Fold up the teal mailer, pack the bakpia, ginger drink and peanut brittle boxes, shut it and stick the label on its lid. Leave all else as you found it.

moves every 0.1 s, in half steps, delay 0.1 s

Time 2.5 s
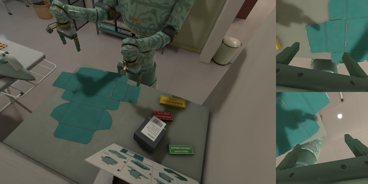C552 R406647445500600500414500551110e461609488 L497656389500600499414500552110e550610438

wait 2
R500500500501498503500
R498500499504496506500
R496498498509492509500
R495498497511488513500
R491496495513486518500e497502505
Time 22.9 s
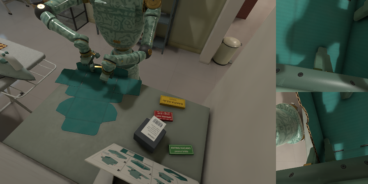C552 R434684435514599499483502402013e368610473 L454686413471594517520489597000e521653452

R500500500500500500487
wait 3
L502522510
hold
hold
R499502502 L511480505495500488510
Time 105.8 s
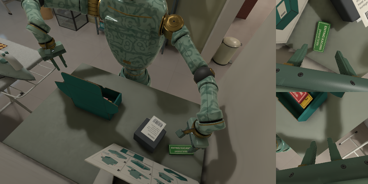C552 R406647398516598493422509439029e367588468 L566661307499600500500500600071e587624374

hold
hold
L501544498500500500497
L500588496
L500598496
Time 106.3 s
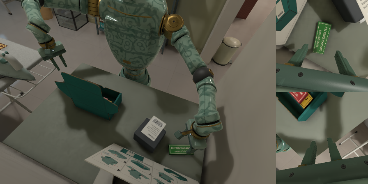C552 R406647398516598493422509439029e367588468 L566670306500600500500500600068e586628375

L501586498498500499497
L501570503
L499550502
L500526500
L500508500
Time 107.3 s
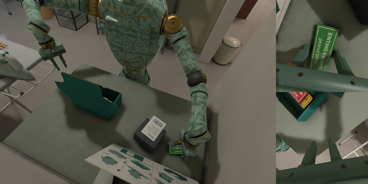C552 R406647398516598493422509439029e367588468 L566687306500600500500500600059e583634376

L500498500500498500497
hold
L499498502500500500497
hold
L502500501500500500497
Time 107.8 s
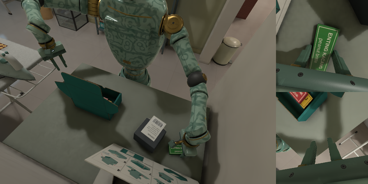C552 R406647398516598493422509439029e367588468 L566687306500600500499500600053e583634376

hold
L500498500500500500497
hold
L499498502500500500497
hold
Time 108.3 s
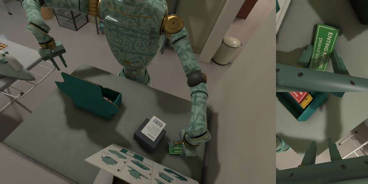C552 R406647398516598493422509439029e367588468 L566687306500600500499500600045e583634376

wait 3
L500498500500500500496
L502498501500500500509
L501498503500500500497
hold
L500498500
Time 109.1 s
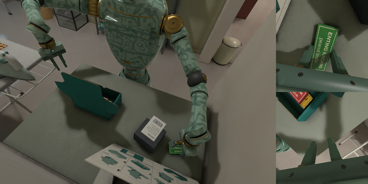C552 R406647398516598493422509439029e367588468 L566687306500600500499500600043e583634376

L500498500500500500496
L500498500499500502509
hold
L500498500500500500497
L499498502500500500509
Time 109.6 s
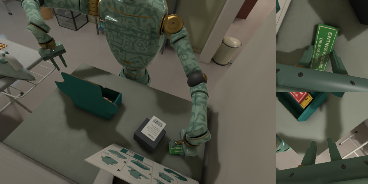C552 R406647398516598493422509439029e367588468 L566687306500600500499500600043e583634376

hold
L502496501
L502482501
L500462500
L500434500
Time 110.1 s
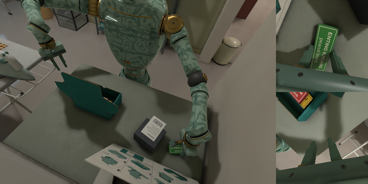C552 R406647398516598493422509439029e367588468 L566685306500600500499500600043e584633376

L499410502
L495398506500502500500
L484402514
L458434534501506498500
L431470555503510499500
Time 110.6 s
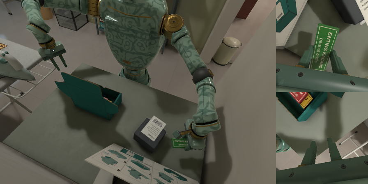C552 R406647398516598493422509439029e367588468 L563661308500600499500501600043e588624375

L419492566502512501500
L415498569502512501500e504510505
L414500571502512501500e494508499
L413500568502512501500e487504495
L413498568502512501500e482500491
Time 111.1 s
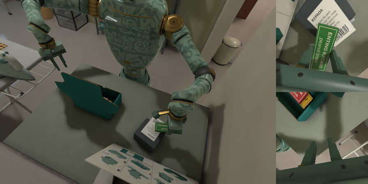C552 R406647398516598493422509439029e367588468 L541659325501600499511501599043e589626375

L412498570502512501500e475500487
L412500570502512501500e467502485
L412498570502512501500
L412500570502512501500
L413498568502512501500
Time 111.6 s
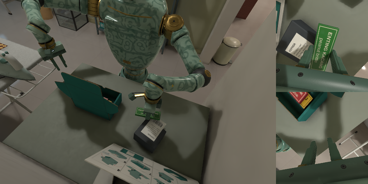C552 R406647398516598494422509439029e367588468 L518659343501600499522501598043e580625371

L410498562502510501500e436502480
L407498553502510501500e424506481
L403498544502508501500e416502484
L398498540499508502500e409500489
L399498538499508502500e406500494
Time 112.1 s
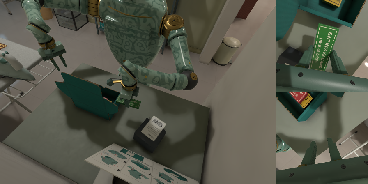C552 R406647398516598494422509439029e367588468 L493659357501600500531500595043e558625366

L399498538499506502500e405500501
L399498538499506502500e403500509
L400498536499506502500e401500517
L400504536499506502500e402504524
L407512536499506502500e410510530
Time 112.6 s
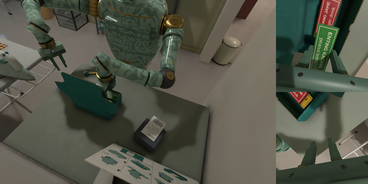C552 R406647398516598493422509439029e367588468 L465659367501600500537500593043e532625369

L436536523501506503500e441530532
L469558511e475550532
L492564503e493554526
L499556502e501546521
L502544501e502534517
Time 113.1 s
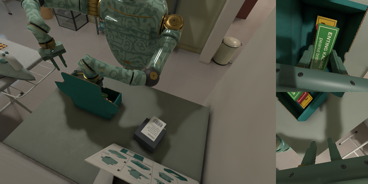C552 R406647398516598493422509439029e367588468 L453671372500600500540500592043e524635377

L503532499e503524513
L503518499
hold
hold
R498484474488488489504 L501498503500500500516
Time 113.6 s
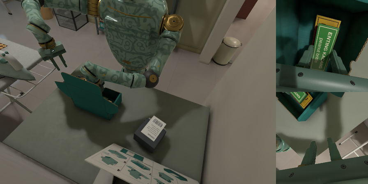C552 R406647398516598493422509439029e367588468 L453677371500600500540500592043e524638378

R493470447476474476506 L501490503
R491464439472470472500 L499462502
R491464439472470472503 L500432500500500500497
R493462440472470472500 L503418499500500504500
R493462440472470472500 L505414498500502509500e511452474
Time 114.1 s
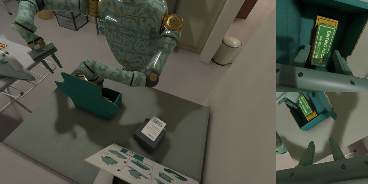C552 R404639384540589480440509420038e367594465 L453667372499600500540501592056e524630374

R493464440471470474500 L509410500502502517497e524462476
R494466445473472475500 L511404501502502526500e535468475
R498478470481484484500 L511402501502502530497e538474479
R500492491494494495503 L513402502502502530500e536478483
L513402502502502530497e532478485
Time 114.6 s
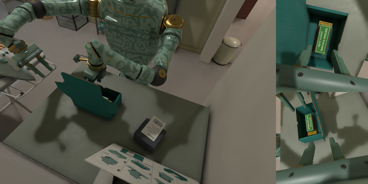C552 R403632372562574475460502408039e369598458 L456641371478598501540508591050e533621368

L511404501502502530500e526480489
L497406496501504528497e511478492
L480410492499504524500e487474498
L450428483496502516500e457472505
L426448478494500508500e431470516
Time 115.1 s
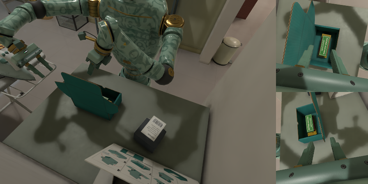C552 R403632372562574475461502408041e369598458 L454616370454589502539519590044e532614366

L416458475493500505500e420468524
L420462477493500505500e425468529
L451478486495498502500e453482521
hold
L499500497
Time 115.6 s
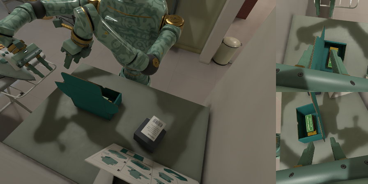C552 R402632372562574475461502408041e369598458 L437607365452588498539524589044e517608371

hold
hold
hold
hold
R502496501
hold
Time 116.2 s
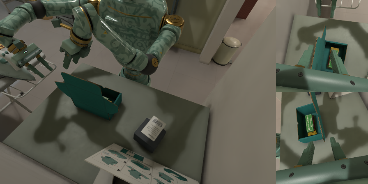C552 R403632372562574475461502408041e369597458 L437607364451587497538524589044e517608372

hold
hold
R522518496495500502500 L501500503500500500460
R544538489492500503496 L501500503500500500460
R548544486e503514490 L502498501500500500460
